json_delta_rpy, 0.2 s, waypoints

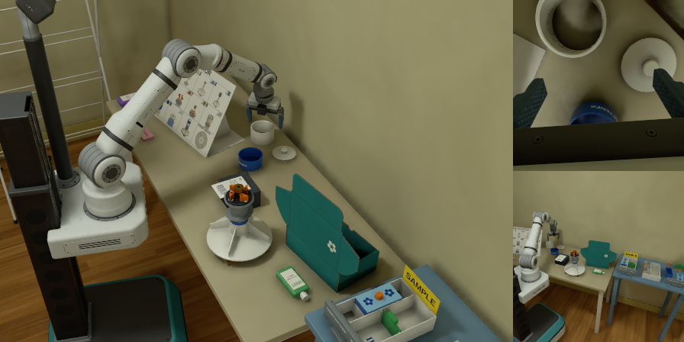R 648 329 130, 9 18 -98, 86 -50 -1, 110. Base. Camera 198 -1514 1409, 17 76 -62, 98 -21 1

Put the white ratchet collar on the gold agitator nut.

{"arm": {"position": {"x": 0.8, "y": 15.4, "z": -4.2}, "rotation": {"roll": 0.2, "pitch": -0.8, "yaw": 4.1}}, "base": {"forward": 0.1, "left": 0.0, "turn_left": 0.0}}
